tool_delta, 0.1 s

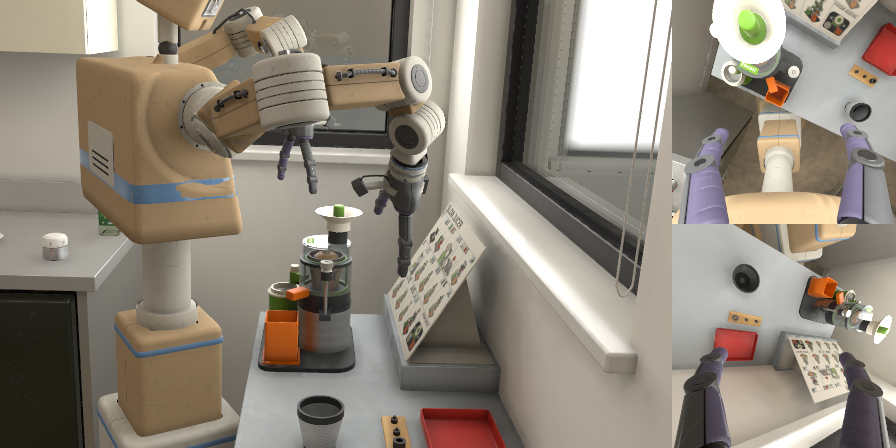R 107 351 1249, -9 87 48, -25 -49 84, 126, tips 0 -74 146, 0 74 147. L -73 331 1599, 0 100 0, 50 0 -86, 126, tips 0 75 146, 0 -74 147. Base. Camera 1525, 1 26 97, 100 -4 0

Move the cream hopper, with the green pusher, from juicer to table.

R505538547486506493500 L500500500 B500500500
